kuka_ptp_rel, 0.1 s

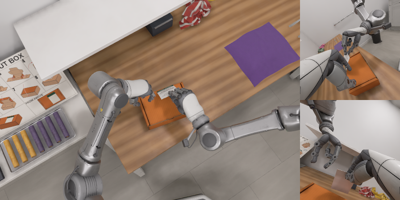R joints 81 40 -106 109 -24 -72 134, 688 34 184, 70 35 -62, 64 8 77, 0, tips 18 44 134, 18 56 135, 7 49 68, -11 47 60. L joints 57 37 -25 89 88 -91 -28, 684 145 177, -9 -5 -99, -19 98 -3, 18, tips 15 -27 134, 17 -75 135, 7 -47 80, -11 -44 72. Torso joints 718. Base. Camera 360 159 1136, 32 -4 -95, -21 -98 -3

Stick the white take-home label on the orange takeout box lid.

R: SET_thumb({thumb_x 0.0, thumb_y -0.9, thumb_z -0.9})
L: PTP_REL {A1 1.04, A2 -0.95, A3 -0.85, A4 -3.69, A5 -0.08, A6 -0.32, A7 -2.94}
